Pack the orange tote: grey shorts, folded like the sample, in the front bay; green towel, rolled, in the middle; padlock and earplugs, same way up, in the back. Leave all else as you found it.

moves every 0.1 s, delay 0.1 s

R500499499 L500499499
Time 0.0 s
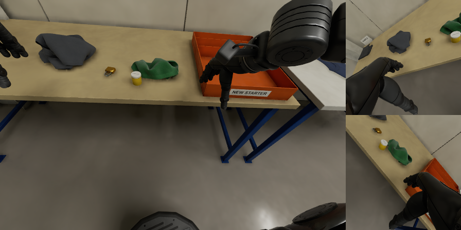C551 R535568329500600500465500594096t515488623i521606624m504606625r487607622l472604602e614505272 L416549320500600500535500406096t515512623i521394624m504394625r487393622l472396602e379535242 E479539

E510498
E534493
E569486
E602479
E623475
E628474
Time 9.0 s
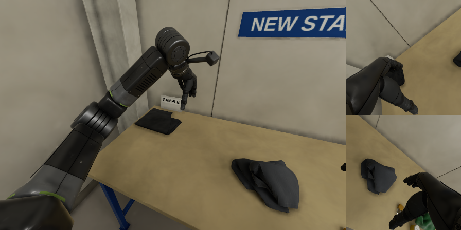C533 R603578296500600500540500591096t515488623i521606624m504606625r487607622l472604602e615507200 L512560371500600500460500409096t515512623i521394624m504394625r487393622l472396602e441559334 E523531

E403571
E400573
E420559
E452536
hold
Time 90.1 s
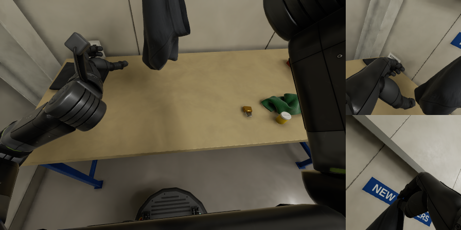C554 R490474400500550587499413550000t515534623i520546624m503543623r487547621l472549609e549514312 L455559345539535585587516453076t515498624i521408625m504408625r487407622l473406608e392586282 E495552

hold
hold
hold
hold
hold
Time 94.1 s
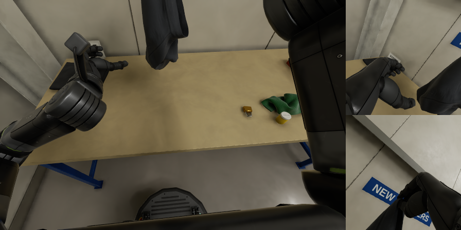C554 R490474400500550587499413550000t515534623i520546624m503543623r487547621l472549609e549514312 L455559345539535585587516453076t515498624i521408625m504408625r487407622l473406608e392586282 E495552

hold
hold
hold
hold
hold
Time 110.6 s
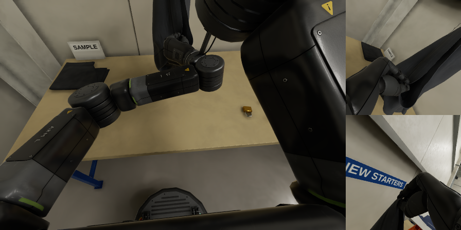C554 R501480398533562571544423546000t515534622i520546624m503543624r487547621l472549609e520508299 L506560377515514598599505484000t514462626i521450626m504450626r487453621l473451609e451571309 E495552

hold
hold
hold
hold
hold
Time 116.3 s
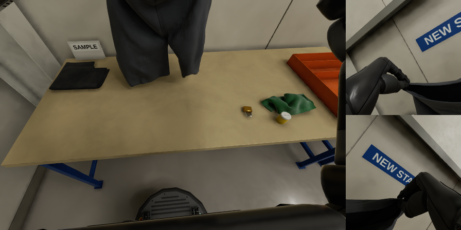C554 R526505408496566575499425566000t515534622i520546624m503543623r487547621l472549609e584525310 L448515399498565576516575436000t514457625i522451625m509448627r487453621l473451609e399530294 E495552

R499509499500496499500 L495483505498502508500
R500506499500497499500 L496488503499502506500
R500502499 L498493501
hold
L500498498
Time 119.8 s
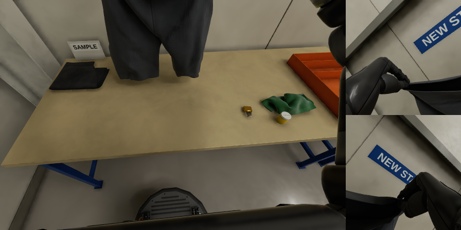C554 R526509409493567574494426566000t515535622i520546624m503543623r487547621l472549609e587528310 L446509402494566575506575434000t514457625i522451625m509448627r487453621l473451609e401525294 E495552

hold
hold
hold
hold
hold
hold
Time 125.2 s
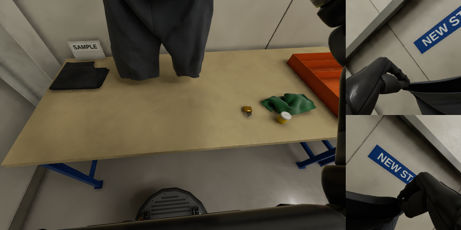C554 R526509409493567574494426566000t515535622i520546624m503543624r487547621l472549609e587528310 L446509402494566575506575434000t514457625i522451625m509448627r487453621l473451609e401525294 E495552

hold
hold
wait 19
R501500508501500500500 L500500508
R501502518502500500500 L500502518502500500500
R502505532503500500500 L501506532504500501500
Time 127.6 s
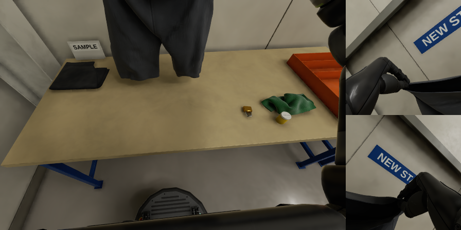C554 R526509410493566574494425566000t515535622i520546624m503543623r487547621l472549609e586528311 L446509403494566575506575434000t514457625i522451625m509448627r487453621l473451609e402525295 E495552

R503508540505500501500 L501509540505499501500e528506518
R505512547506500501500 L502512546505499501500e536507519
R506516548506500500500 L502516547506500500500
R507525541505500500500 L502526541505500501500
R506533528504500500500 L502534528504499501500
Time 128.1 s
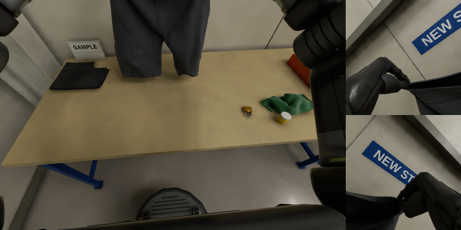C554 R528515431493561579495421561000t515534622i520546624m503543624r487547621l472549609e573532316 L446515424493561579505579439000t514457625i522451625m509448627r487453621l473451609e417529303 E495552

R505533502501500500500 L503533501501499500500
R503527475498500500500e534517496 L503527475498500499500
R504523457496500500500 L502524458495500499500e457511486
R504526451494500499500 L503526452494500500500e461508485
R504530453492500499500 L504530453493500500500e465508483
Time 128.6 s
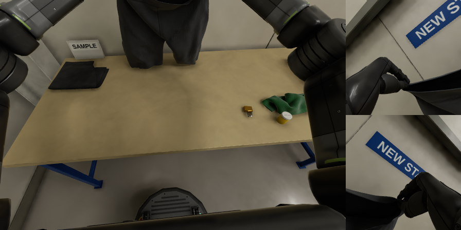C554 R530530430493561579495421561000t515535622i520546624m503543624r487547621l472549609e581541314 L448530423493562578506579439000t514457625i522451625m509448627r487453621l473451609e412538303 E495552

R504536457491500499500 L504537456492500499500e470513485
R504538460491500499500 L504538459491500499500e475511486
R504541460491500499500 L503541460491500499500e478513487
R503539460491500499500 L503538460491500500500e479511486
R503540460491500499500 L503540459491500500500e484512489
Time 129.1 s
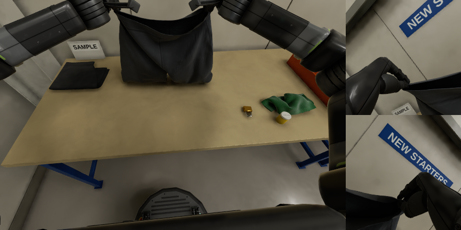C554 R532549409494571570494429571000t515535622i520546624m503543624r487547621l472549609e598548308 L450549402494571570507571430000t514457625i522451625m509448627r487453621l473451609e397544296 E495552

R503540460491500499500 L503540460490500499500e484511488
R504539461490500499500 L503540460490500499500e485511488
R504539461489500499500 L503540460489500499500e487511489
R504539461489500499500 L504539461489500499500e490511491
R503540461489500499500 L504539461489500499500e490511491
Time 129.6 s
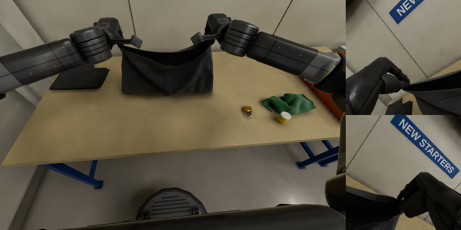C554 R534570389495581558493441581000t515535622i521546624m503543624r487547621l472549609e607554302 L451570382495581558507559419000t514457625i522450625m509448627r487453621l473451609e389550290 E495552

R503539462489499499500 L504539462489500499500e492511492
R503538462489499499500 L503539462489500499500e494511493
R504538462489500499500 L503540462488500499500e494511493
R503540462488500498500 L503540462488500499500e496513494
R503540463488500499500 L503539463489500499500e496512494
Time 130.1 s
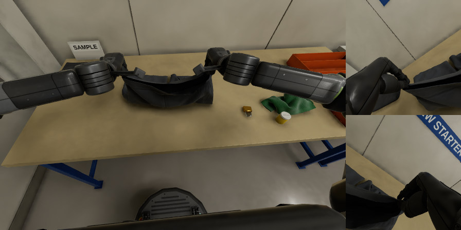C554 R536591369496591542492458590000t515535622i521546624m503543624r487547621l472549609e613559296 L453591362496591542508542410000t514456625i522450625m509448627r487453621l473451609e384556286 E495552

R503541463488500499500 L503541463489500499500
R504541463488500499500 L503541463488500499500
R503541463489500498500 L504541463488500499500
R503540463489500499500 L504540463488500499500
R504539463489500499500 L503540462488500499500e499514495
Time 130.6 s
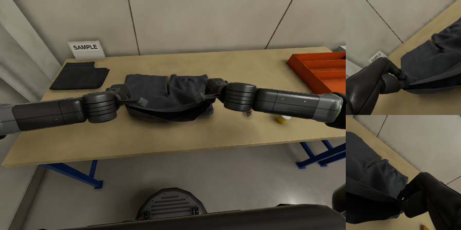C554 R537612350498597523491477597000t515535622i521546624m503543624r487547621l472549609e616565291 L455612343498597523509523403000t514456625i522450625m509447627r487453621l473451609e383564283 E495552

R504539461489500499500 L503540461489500499500e499514495
R503537462490500499500 L503537463490500499500e500515495
R503534464491500499500 L503534464491500499500e500516494
R503527470492500499500 L502526470493500500500
R502520476494500499500 L502520476494500500500
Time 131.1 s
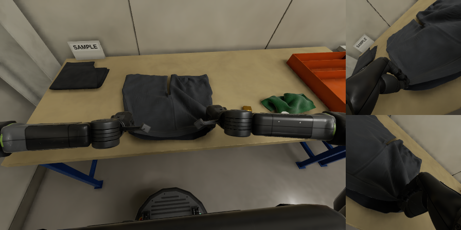C554 R539632331499600506491494599000t515535622i521546624m503543624r487547621l472549609e618571287 L457632324500600505509505401000t514456625i522450625m509447627r487453621l473451609e382571280 E495552

R501512485 L502512486496500500500
R500505493498500500500 L501505493
hold
hold
hold
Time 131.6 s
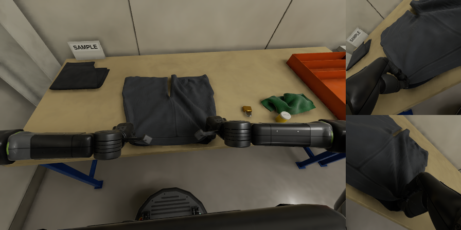C554 R540638324500600500491500600000t515535622i521546624m503544624r487547621l472549609e619574285 L457638316499600500509500400000t514456625i522450625m509447627r487453621l473451609e383575279 E495552

hold
hold
L500500501
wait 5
R501501499t504526488 L499501499
R501504499t503519492i499490495m501500498r500506501l499505501 L499502498t504473488i497513494m496509495r499495501l498495501
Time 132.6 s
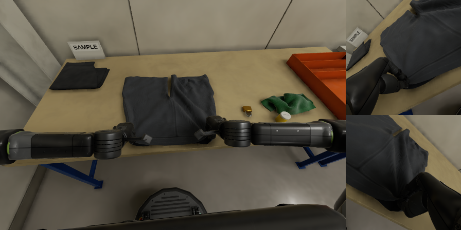C554 R540638324500600500491500600000t515535622i521546624m503544624r487547621l472549609e619574285 L457638317499600500509500400000t514456625i522450625m509447627r487453621l473451609e383575279 E495552

R501505498t501502499i501511502m500514502r499514502l498514501 L498503498t502500498i499495500m496495498r499483502l498487501
R501504498t500488502i500521502m500526502r500523501l499521501 L499503498t502517499i500480500m496483498r500478502l499476500
Rt500484503i500524501m500521502r500516500l501521500 Lt504522500i502478500m498483499r500478501l500481500
Rt500484503i500518500m501513500r501508499l502513499 Lt503525499i501479499m499486499r501489499l501489499
Rt500493501i500509499m501507500r501506499l502507499 Lt500512500i500491500r501495498l501494499
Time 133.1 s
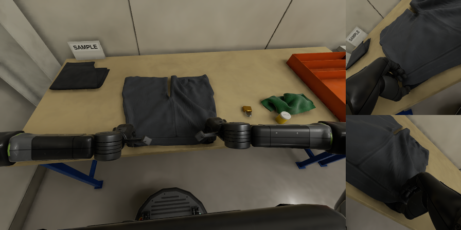C554 R540640323500600499491500600027t515525624i521568626m503567626r487567622l471571610e619574284 L457640316499600499509500400026t515472625i521431626m504432626r487430623l471429610e382576279 E495552

Ri500502499 Lt500504500i500499500
Lt500499500m500499500
Rr500502500
Lt500499500
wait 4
R499499500
hold
hold
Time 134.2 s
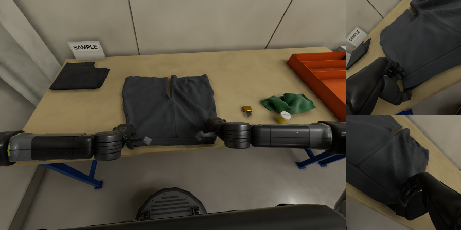C554 R540640324500600499491500600036t515521624i521572625m504572626r488573622l473575610e619574285 L457640316499600500509500400037t515479624i521428625m504428625r488427621l472425609e382576279 E495552

R500500500
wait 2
R500493499500499500500t500495500i500506501m500506500r500506500l500506500 L499494499500502500500t500506500i500494500m500494500r500494500l501494500
R500487498500498500500t500489500i500512501m500511500r500511500l500511500 L499488498500503499500t500511500i500489500m500489500r500488500l501489500
R501479498501497500500t500489500i500511500m500511500r500511500l500509500e505486499 L498480498500505499500t500511500i500489500m500489500
R503475498501496500500l500505500 L498475497500507500500
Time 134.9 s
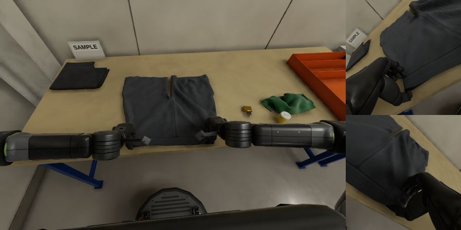C554 R540638323500600500490500600046t515517625i521577626m504577626r488578622l472581610e619573284 L457638316500600500507500400046t515483624i521423626m504423625r488422621l473419609e381574278 E495552

R506470501501495499500l500502500 L496471499501509500500l500498500
R508469503500495499500i500501500 L494470500501510499500e486476488
R511468507501495500500 L491471501500511499500
R514471510501496501500 L489473502500511499500
R517474513502496501500 L488476504501510499500
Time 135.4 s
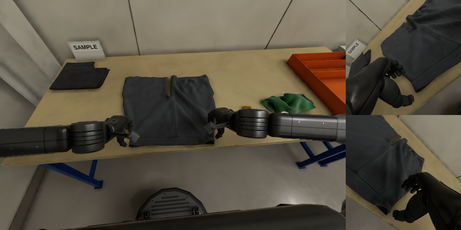C554 R544624325500600501482499598060t515509624i521584625m504584626r488584622l472587610e624564281 L454624316501600500491500400060t515491624i521416625m504416625r488416621l473413609e375564273 E495552

R519477515502497500500 L487478505501510499500
R521480517502497500500 L486481506501509500500
R522482519502498500500 L485484506501509500500
R523484521502498501500 L485486507501508500500
R522487522503498501500 L484488507502508500500
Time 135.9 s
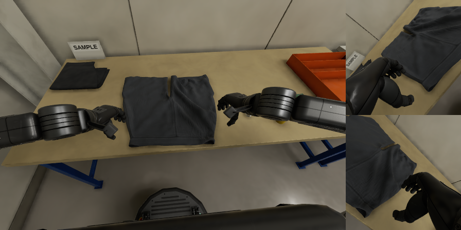C554 R553613333500600504477496597060t515509624i521584625m504584626r488584622l472587610e630557271 L448614319501600502474502403060t515491624i521416625m504416625r488416621l473413609e368557262 E495552

R523489522 L484491508501507500500
R523491522502499500500 L484493508501507499500
R522492521502499501500 L485495508501506499500
R520494520503499501500 L486496507501506500500
R516496516 L489497505501505500500
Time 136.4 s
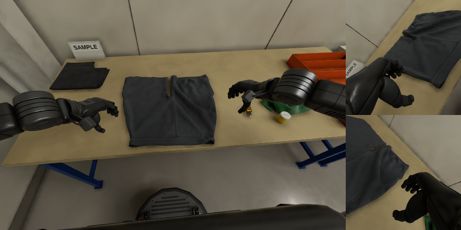C554 R565607344498600508474492596060t515509624i521584625m504584626r488584622l472587610e632555265 L440610323503600504462504407060t515491624i521416625m504416625r488416621l473413609e365554253 E495552

R511498511 L491498504501503500500
R506498506501500500500 L495499502
R502499502
hold
hold
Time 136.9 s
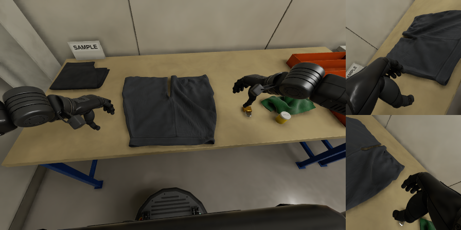C554 R570606349497599510474489596060t515509624i521584625m504584626r488584622l472587610e633555264 L436609324503600505458505409060t515491624i521416625m504416625r488416621l473413609e364553250 E495552

hold
R498501506500502500500t500506500i500494500m500494500r500494500l500496500
R496503514501503500500t500511500i500489500m500488500r500489500l500490500
R494505523502504501500t500512500i500488500m500488500r500488500l500490499
R493507528503505501500t500511500i500488500m500487500r500488500l500491499e490505523
R491508533504506501500t500510500i500488500m500487500r500488500l500490500e487504528
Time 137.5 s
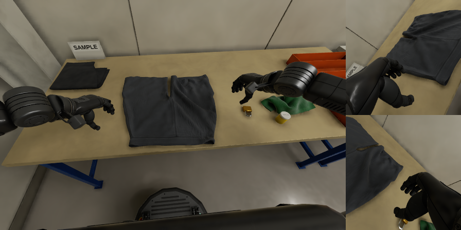C554 R569608354497599512477488597042t515518625i521575625m504574626r488575622l472578610e631556269 L436609324502600505458505409060t515491624i521416625m504416625r488416621l473413609e364553250 E495552

R489509536504506500500t500510500i500490500m500494500r500493500l500489500
R489510536504506500500t500509500i500494500m500495499r500495500l500495500
R488511537504506500500t500504500i500497500r500497500l500495500
R488511536505506501500t500501499i500498499
R487512535505506501500t500507497i500495498m500497499
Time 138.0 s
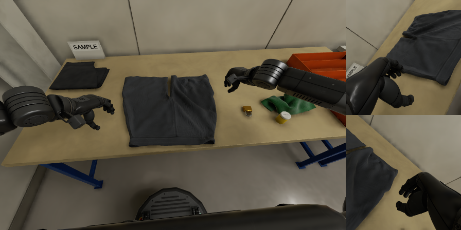C554 R564613372498598518487482598016t515531625i521562626m504563625r488564622l472566609e623560283 L436609324502600505458505409060t515491624i521416625m504416625r488416621l473413609e364553250 E495552

R487512535505507500500t500501500i500499500m500499500
R487513535504506500500i500501501
R486513535504506500500
R486513534505506500500e472511523
R484513533505506500500
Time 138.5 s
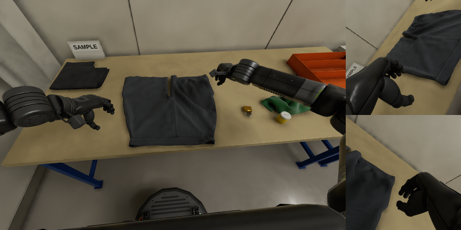C554 R557620391500597525498475597014t515532624i521561625m504561625r488562622l472564609e611567297 L436609324502600505458505409060t515491624i521416625m504416625r488416621l473413609e364553250 E495552

R483512533505505500500
R482512532505505500500
R482512531506506500500
R481514531505506500500
R483517530505505499500
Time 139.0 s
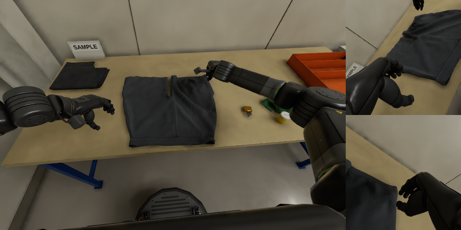C554 R549627408502595533507467594014t515532624i521561626m504561625r488562622l472564609e594574307 L436609324502600504458505409060t515491624i521416625m504416625r488416621l473413609e364553250 E495552

R488521525
R494523519
R499521512501501500500
R501517506
R502509502
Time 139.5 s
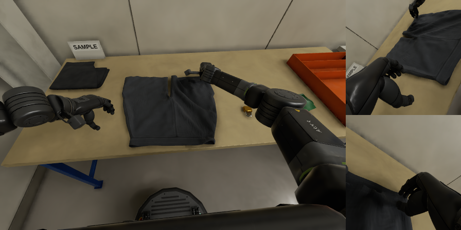C554 R544637420505593536511464592014t515532624i521561626m504561625r488562622l472564609e575580313 L437609324503600504458505409060t515491624i521416625m504416625r488416621l473413609e365553250 E495552

hold
hold
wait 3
R502499499
hold
hold
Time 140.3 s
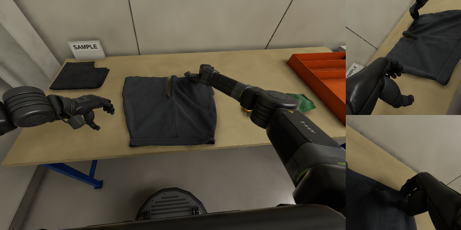C554 R544640421505593537512463592014t515532624i521561626m504561625r488562622l472564609e573581313 L437609324503600504458505409060t515491624i521416625m504416625r488416621l473413609e365553250 E495552

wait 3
R501500500
R501501500
hold
R501500499
R501500500
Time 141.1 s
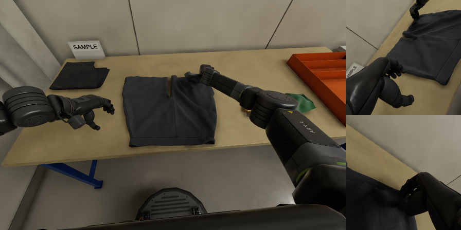C554 R544641421505593537512463592014t515532624i521561626m504561625r488562622l472564609e573582313 L437609324503600504458505409060t515491624i521416625m504416625r488416621l473413609e365553250 E495552

R501501500
hold
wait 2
R501499500
R503500501
R505500502
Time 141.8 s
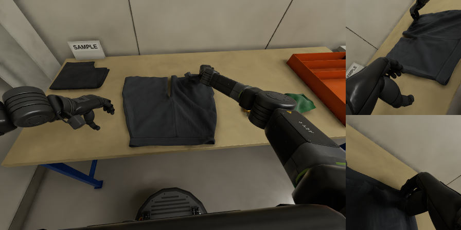C554 R544641421505593536512463592014t515532624i521561626m504561625r488562622l472564609e572582313 L437609324503600504458505409060t515491624i521416625m504416625r488416621l473413609e365553250 E495552

R508500504
R510500505
R512500505
R512499504
R512499505t499500500
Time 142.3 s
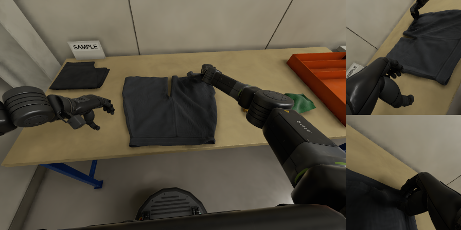C554 R548642424505593536512463592014t516532624i521561626m504561625r488562622l472564609e570582313 L437609324503600505458505409060t515491624i521416625m504416625r488416621l473413609e365553250 E495552

R511498505t498500500
R511498505
R511498505
R510498504
R509498504
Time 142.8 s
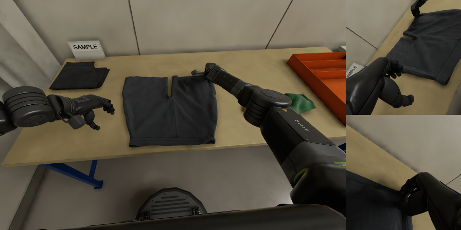C554 R553641426505593536512463592014t515532624i521561626m504561625r488562622l472564609e568581314 L437609324503600504458505409060t515491624i521416625m504416625r488416621l473413609e365553250 E495552

R507499503
R504500502t501500500
hold
hold
hold
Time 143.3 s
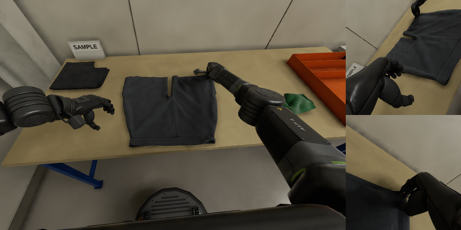C554 R556641428505593536512463592014t515532624i521561626m504561625r488562622l472564609e564580315 L437609324503600505458505409060t515491624i521416625m504416625r488416621l473413609e365553250 E495552

R502500498
R503500498
R506501498
R507501497
R509500497
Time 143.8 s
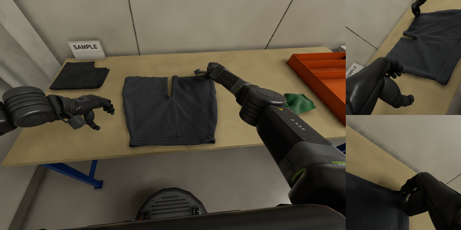C554 R557642428505593537512463592013t516533624i521561626m504561625r488562622l472564609e565581315 L437609324503600505458505409060t515491624i521416625m504416625r488416621l473413609e365553250 E495552

R509500497t498499500
R509500497
R507500498t498498500
R507500498
R505500498t498497501
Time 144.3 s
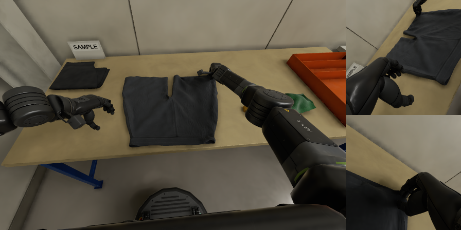C554 R561642427505593536512463592012t516534624i521561626m504561625r488562622l472564609e569581314 L437609324503600505458505409060t515491624i521416625m504416625r488416621l473413609e365553250 E495552

hold
Rt497497501
hold
Rt497496501
hold
R502496499t498490501i500506500m500506501r500505500l500505500
R502489497t498483500i500511500m500511500r500510500l501510500
R503480493t498475499i500516500m500514500r500516500l501513500
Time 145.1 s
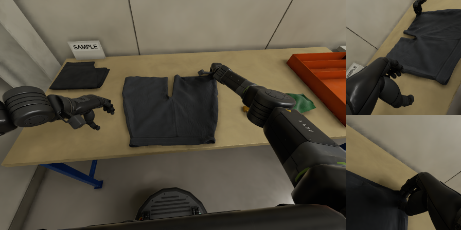C554 R561641427505593536512463592015t515532625i521562626m504562625r488563622l472564609e571581313 L437609324503600504458505409060t515491624i521416625m504416625r488416621l473413609e365553250 E495552

R502471488t500477498i500517500m500514500r500512500l500516500
R502466482500498500500t502489499i500513500m500514500r500512500l500511500
R500465475498496500500t502498500r500508500e542482488
R499468470496494500500l500505500e541479487
R498471466494492500500
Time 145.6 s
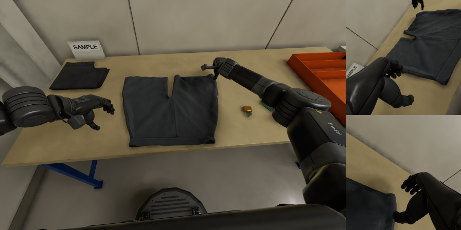C554 R562628420504593536510464593061t515507624i521583626m504583625r488582622l473583610e589576309 L436609324503600505458505409060t515491624i521416625m504416625r488416621l473413609e364553250 E495552

R497475464492491500500
R496476462491489500500t500501500
R495481460490488500500
R495485459490487500500
R495489461490487499500
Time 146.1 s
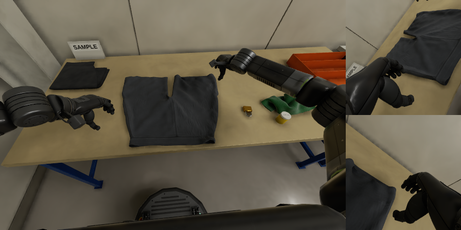C554 R560616401500597525494476597060t515509624i521584626m504585625r488584622l472587610e606566301 L436609324503600504458505409060t515491624i521416625m504416625r488416621l473413609e364553250 E495552

R495493464491488499500
R495495470492490500500e512489490
R496497476494492500500
R498498485496495500500
hold
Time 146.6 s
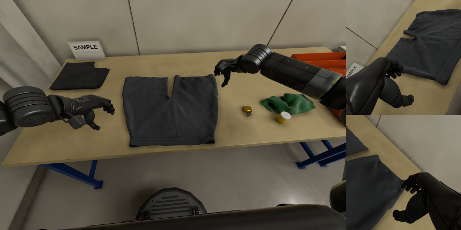C554 R558613385498599511476489596060t515509624i521584626m504585625r488584622l472587610e614561295 L436609324502600505458505409060t515491624i521416625m504416625r488416621l473413609e364553250 E495552

hold
hold
hold
hold
hold
B501500503
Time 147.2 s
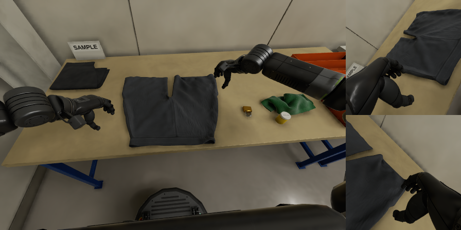C554 R558613383498600509474491596060t515509624i521584626m504585625r488584622l472587610e615561294 L436609324502600504458505409060t515491624i521416625m504416625r488416621l473413609e364553250 E495552

B503500512
B506501525
B509502539
B513502552
B515502561
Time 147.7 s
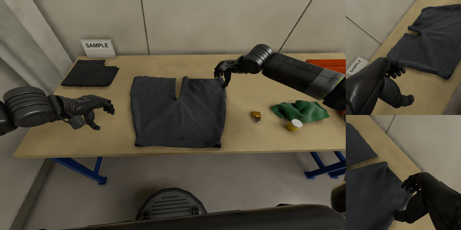C554 R557613383498600509474491596060t515509624i521584626m504585625r488584622l472587610e616561292 L436609324502600505458505409060t515491624i521416625m504416625r488416621l473413609e364553253 E495552

B517503569
B518503574
B519503577
B519504578
B519504577
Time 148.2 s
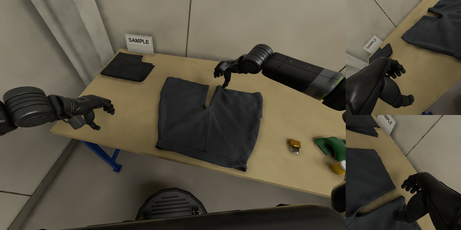C554 R557613383498600509474491596060t515509624i521584626m504585625r488584622l472587610e617561290 L436609324502600505458505409060t515491624i521416625m504416625r488416621l473413609e365553253 E495552

B517503572
B515503563
R500498498 B513502554
B511502543
B508501531
